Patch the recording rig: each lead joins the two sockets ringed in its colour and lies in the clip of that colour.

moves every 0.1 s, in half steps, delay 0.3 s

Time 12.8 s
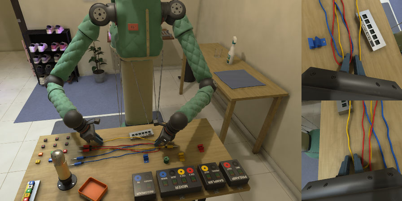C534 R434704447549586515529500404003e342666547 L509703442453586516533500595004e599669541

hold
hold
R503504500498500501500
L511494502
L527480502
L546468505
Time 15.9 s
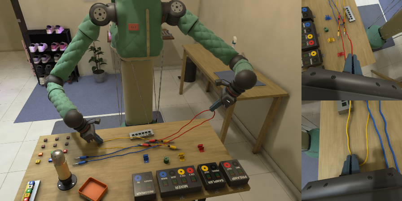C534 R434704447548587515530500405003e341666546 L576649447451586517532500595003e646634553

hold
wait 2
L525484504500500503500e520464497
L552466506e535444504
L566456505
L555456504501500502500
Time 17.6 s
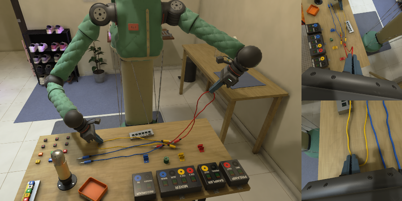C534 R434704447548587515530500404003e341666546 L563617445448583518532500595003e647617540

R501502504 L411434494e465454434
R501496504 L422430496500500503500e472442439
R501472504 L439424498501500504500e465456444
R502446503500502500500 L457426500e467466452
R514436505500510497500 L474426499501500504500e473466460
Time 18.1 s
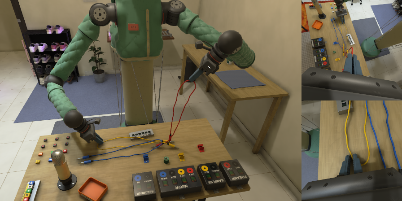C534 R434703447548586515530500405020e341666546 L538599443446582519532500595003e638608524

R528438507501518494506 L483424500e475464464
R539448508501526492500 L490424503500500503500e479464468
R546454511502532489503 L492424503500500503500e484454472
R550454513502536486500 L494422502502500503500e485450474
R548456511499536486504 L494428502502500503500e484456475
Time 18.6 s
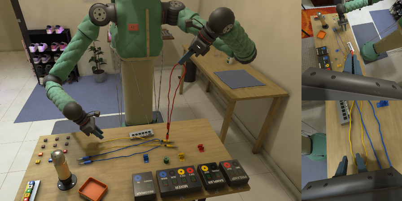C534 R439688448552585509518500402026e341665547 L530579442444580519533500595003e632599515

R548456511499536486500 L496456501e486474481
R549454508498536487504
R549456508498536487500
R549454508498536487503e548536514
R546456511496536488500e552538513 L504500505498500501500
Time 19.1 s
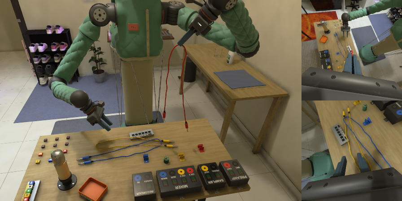C534 R450677450562578492487500401037e347673554 L529564442442579520533499595003e630590511

R546456511494536489504e557538512
R544454509494536489500
R542458509494532489500
R525478506495520494500
L498502501
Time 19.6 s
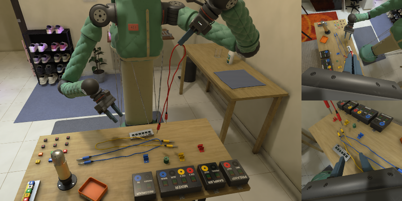C534 R464663452563569465451500413044e360683560 L529564442442579520533500595003e631590511

hold
R498500501
hold
hold
R500502503
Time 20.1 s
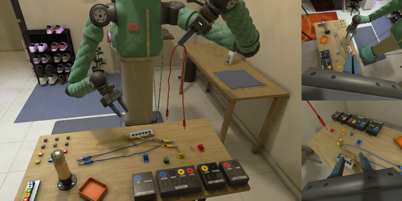C534 R468660453561567458443500418044e364686561 L529564442442579520533500595003e630590511

L501500504
hold
R498502501
hold
hold
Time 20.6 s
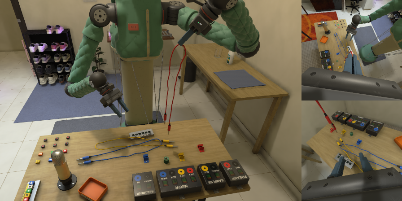C534 R468660453561567458443500418044e364686561 L529564442442579520533500595003e631590511

hold
hold
hold
hold
hold
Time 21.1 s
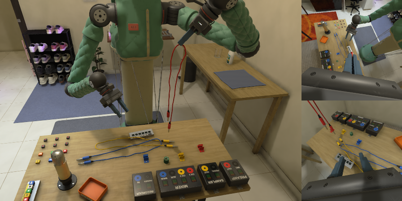C534 R468660453561567458443500418044e364686561 L529564442442579520533500595003e631590511

hold
hold
hold
hold
hold
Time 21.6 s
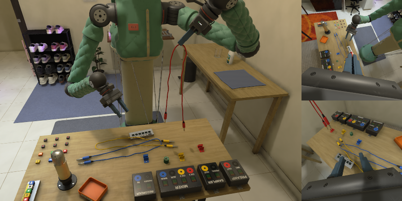C534 R468660453561567458443500418044e364686561 L529564442442579520533500595003e631590511

hold
hold
hold
hold
hold
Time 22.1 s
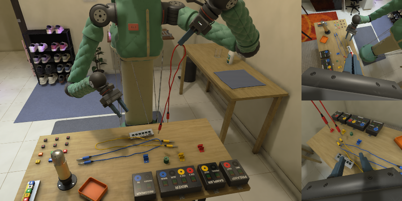C534 R468660453561567458443500418044e364686561 L529564442442579520533500595003e631590511

hold
hold
hold
hold
hold
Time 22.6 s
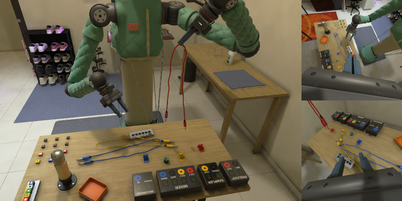C534 R468660453561567458443500418044e364686561 L529564442442579520533500595003e631590511

hold
hold
hold
hold
hold
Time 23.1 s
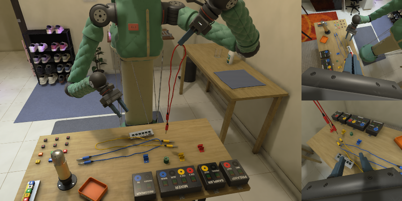C534 R468660453561567458443500418044e364686561 L529564442442579520533500595003e631590511

hold
hold
hold
hold
hold
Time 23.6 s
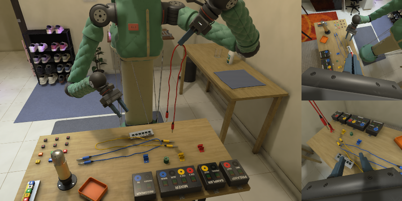C534 R468660453561567458443500418044e364686561 L529564442442579520533500595003e631590511

hold
hold
hold
hold
hold
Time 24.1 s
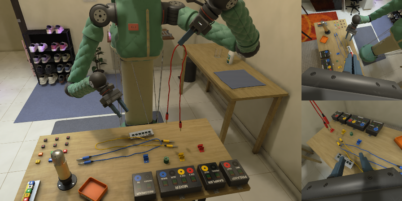C534 R468660453561567458443500418044e364686561 L529564442442579520533500595003e631590511

hold
hold
hold
hold
hold
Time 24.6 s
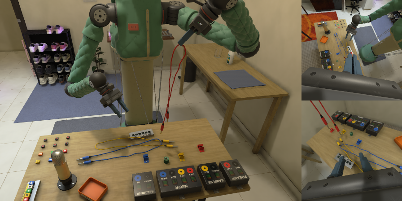C534 R468660453561567458443500418044e364686561 L529564442442579520533500595003e631590511

hold
hold
hold
hold
hold
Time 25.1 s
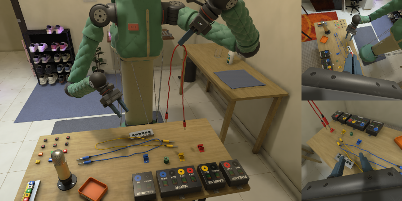C534 R468660453561567458443500418044e364686561 L529564442442579520533500595003e631590511

hold
hold
hold
hold
hold
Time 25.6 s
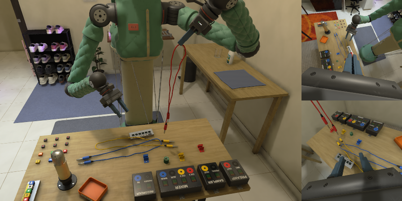C534 R468660453561567458443500418044e364686561 L529564442442579520533500595003e631590511

hold
hold
hold
hold
hold
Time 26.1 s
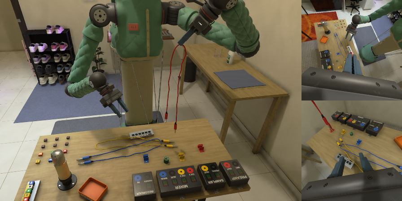C534 R468660453561567458443500418044e364686561 L529564442442579520533500595003e631590511

hold
hold
hold
hold
hold
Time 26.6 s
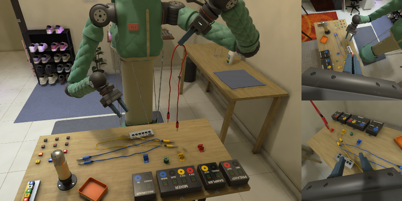C534 R468660453561567458443500418044e364686561 L529564442442579520533500595003e631590511

hold
hold
hold
hold
hold
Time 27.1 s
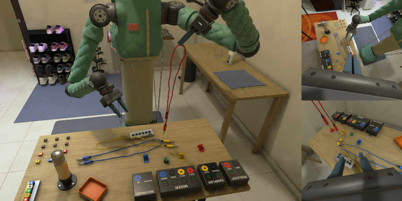C534 R468660453561567458443500418044e364686561 L529564442442579520533500595003e631590511

hold
hold
hold
hold
hold
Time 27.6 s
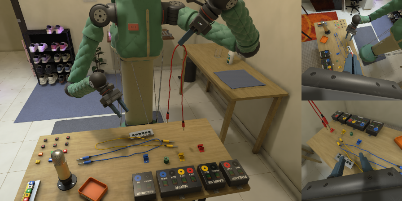C534 R468660453561567458443500418044e364686561 L529564442442579520533500595003e631590511

hold
hold
hold
hold
hold
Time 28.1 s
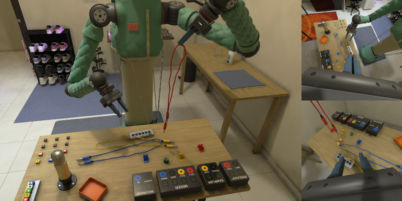C534 R468660453561567458443500418044e364686561 L529564442442579520533500595003e631590511

hold
hold
hold
hold
hold
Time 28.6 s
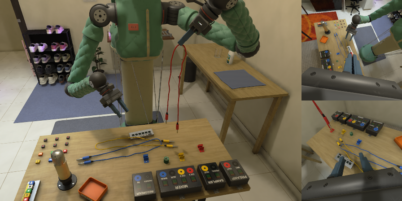C534 R468660453561567458443500418044e364686561 L529564442442579520533500595003e631590511

hold
hold
hold
hold
hold
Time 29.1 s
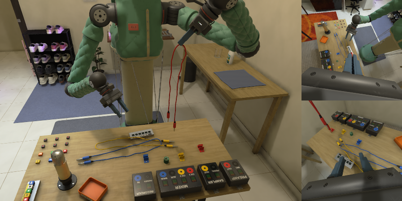C534 R468660453561567458443500418044e364686561 L529564442442579520533500595003e631590511

L507498500500492500500
L516496498500484500500
L520496500500482500500
L520496500499482498500
L519496496499480498500
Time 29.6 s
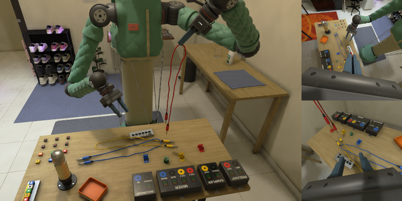C534 R468660453561567458443500417044e364686561 L530564441441579518529500596003e632590512

L521496494500480500500
L526496495500474500500
L534494495500466497500
R500500503 L540492493500464497500
L541492492499464498500
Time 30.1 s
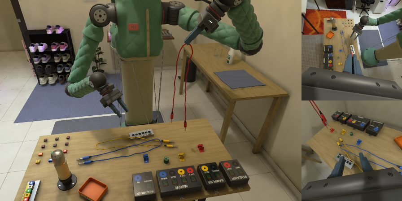C534 R468660453561567458443500418044e364686561 L536563440439579506510500599003e638589518

L538492491499464498500
L541492492499462498500
L540494493500462497500
L540494493502462499500
L538492491502464499500
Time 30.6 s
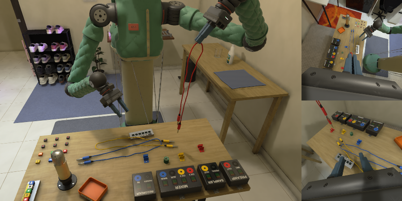C534 R468660453561567458443500418044e364686561 L547561437442580486476500597003e647585527

L540490493499464498500
L540492493499464498500
L541494494500464497500
L540494493502464499500
L540492493502462499500
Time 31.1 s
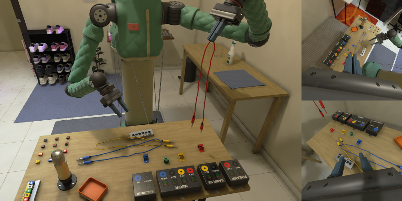C534 R468660453561567458443500418044e364686561 L559559434452581467444500583003e654582535

L538492494500462497500
R503498500 L539494496500464497500
R534478492 L539496496502464499500
R568458481500502500500 L535500494502464499500
R588456477500502500500e589508416 L536504491502462499500
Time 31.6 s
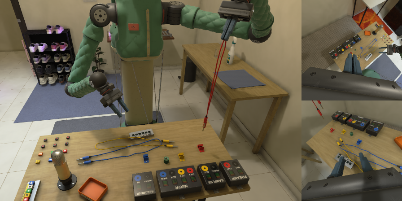C534 R468660453561567458443500418044e365686561 L571557432467582453418500558003e658578540

R592466476499502498500e594508425 L534506492502464499500
R594480475499502498500e591506434 L528506494502464499500
R596490475499502498500e592502439 L524510495502462499500
R598496474499502498500e592500446 L518516494502462499500
R595498474499502498500e591498452 L517520492500464500500
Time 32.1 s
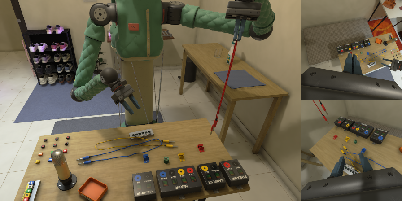C534 R488651447561566457442500418044e385688543 L581558429485583447404500527003e659576542

R595500474499502498500e591496454 L514526492500466500500
R596500475499502498500e588492457 L511534492502468499500
R596500475499502498500e589488458 L507542490502472499500
R598500474499502498500e588484461 L504548489502478499500
R596500475499502498500e588482464 L502542483500482500500
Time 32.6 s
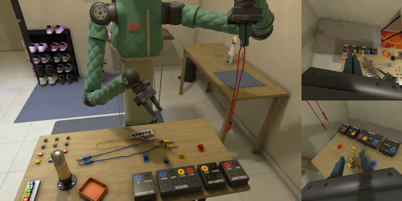C534 R516650439561566455441500419044e409688532 L587563427504584446400500492003e658576540

R598498474499502498500e588478464 L503532478500482500500
R596502475499504498500e588476467 L502526473500484500500
R596506475e586476471 L502524473500486500500
R592522476499502498500e557470462 L501530474500492500500
R586538475499502498500e534466455 L501534474
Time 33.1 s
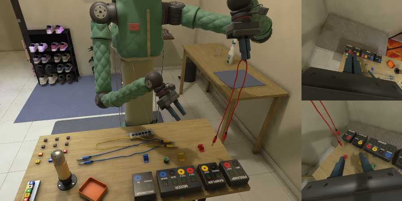C534 R546650431560565454439500421044e432684524 L590575420515585449404500471003e655579537

R578556474499502498500 L502526466
R568564477499502498500 L503512460
R553560480 L502504466
R538554481 L502500476
R528552481 L500498480
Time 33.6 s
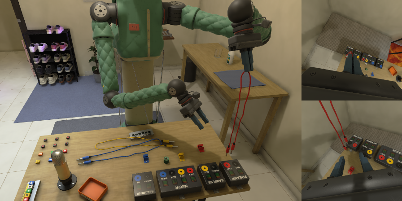C534 R568660424559565452437500422044e444679518 L591582412517585450405500468003e652582532

R524552479 L500498480
R526554478e522482483 L500500477
R526550481e509472466 L499500478
R513530488e500476467 L499500488
Re504486479
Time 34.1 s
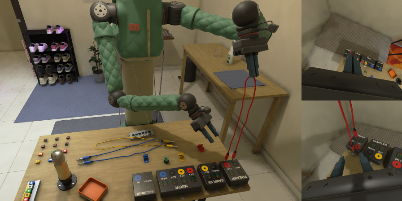C534 R579675418559564452437500422044e450677517 L592582404517585450405500468003e649582528

hold
hold
hold
hold
L494500499
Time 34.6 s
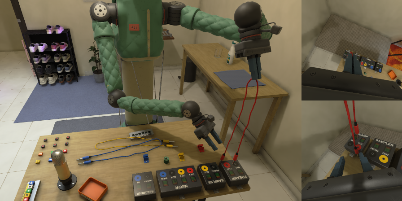C534 R582680416559564452437500422044e449675514 L593582402517585450405500468003e648582528

R496500501
hold
hold
hold
R498500501 L497500502
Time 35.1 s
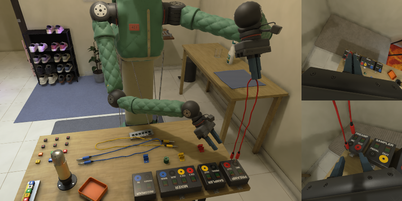C534 R582680415559564452437500422044e448675514 L592582402517585450405500468003e648582527

hold
hold
hold
hold
hold
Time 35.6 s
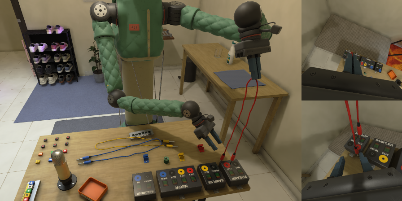C534 R582681415559564452437500422044e448675514 L592582402517585450405500468003e648582527

hold
hold
hold
hold
hold
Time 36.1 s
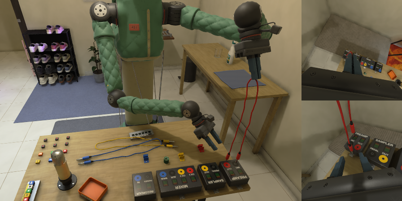C534 R582680415559564452437500422044e448675514 L592582402517585450405500468003e648582527

hold
hold
hold
hold
hold
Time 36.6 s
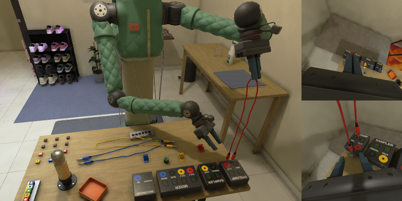C534 R582680415559564452437500422044e448675514 L592582402517585450405500468003e648582527

hold
hold
hold
hold
hold
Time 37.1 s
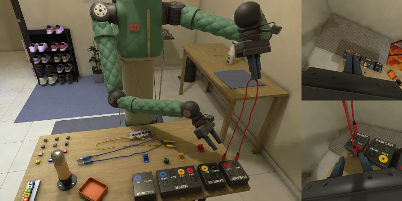C534 R582680415559564452437500422044e448675514 L592582402517585450405500468003e648582527

hold
hold
hold
hold
hold
